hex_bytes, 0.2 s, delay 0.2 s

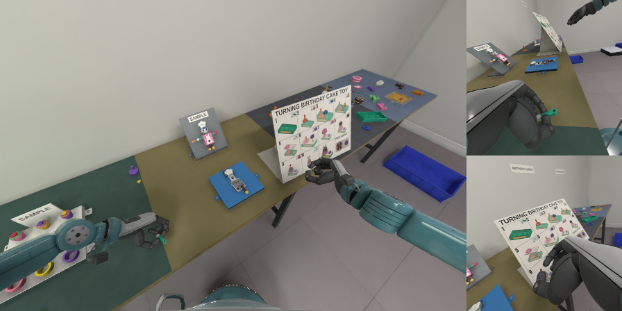R 238 441 333, -67 57 47, 57 0 82, 5, tips 18 32 106, 18 61 108, 6 43 74. L -226 583 165, 43 87 -25, -51 0 -86, 0, tips 18 -35 106, 19 -55 108, 7 -44 69. Base. Head 0 48. Camera 604, 0 74 67, 100 0 0

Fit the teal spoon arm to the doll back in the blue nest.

800800800800800800F2080080080080080080080080080092C64E7748E4812673FFF800800800800800800800800800800800800800800
